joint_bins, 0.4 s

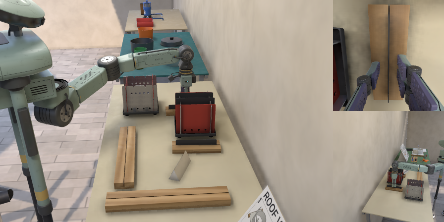R joints -37 99 89 60 -97 -95 4, 875 74 62, 0 0 -100, 46 89 0, 30. Torso joints 616. Base. Camera -16 -1260 805, 45 77 -45, 86 -51 -2

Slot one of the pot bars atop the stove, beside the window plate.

127 123 129 131 132 132 127 29 128 128 128 128
